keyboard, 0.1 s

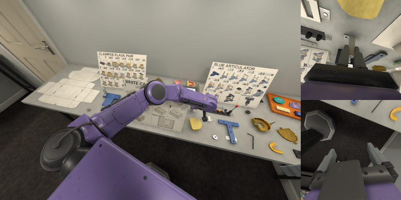R 520 420 34, 0 100 0, 96 0 27, 94. L 319 614 416, 5 88 48, -100 0 9, 17. Base. Head 29 52. Camera 674, 0 79 62, 100 0 0

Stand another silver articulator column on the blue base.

L> r6 x17
